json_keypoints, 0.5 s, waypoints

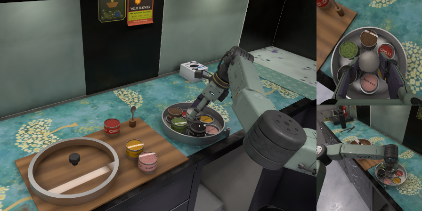R 806 42 908, 41 17 -90, 39 -92 0, 53. Camera 310 769 1440, 59 -63 -51, -70 -71 7
{"arm": {"points": [756.7, 21.4, 1015.5, 791.6, 75.5, 907.9, 819.6, 8.5, 907.8]}}

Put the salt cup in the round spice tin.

{"arm": {"points": [756.7, 21.7, 997.3, 792.8, 72.9, 889.7, 818.4, 11.2, 889.6]}}
